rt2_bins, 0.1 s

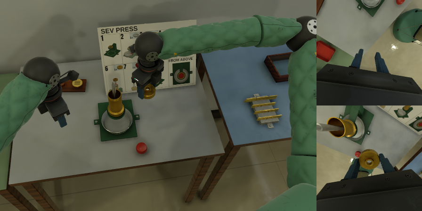R 678 -59 257, 0 0 -100, 34 -94 0, 57. L 686 250 292, 0 0 -100, -100 -10 0, 36. Camera 139 275 1085, 46 -33 -82, -51 -86 6

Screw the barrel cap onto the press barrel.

0 136 140 140 127 129 133 146 128 128 128 128 128 128 173
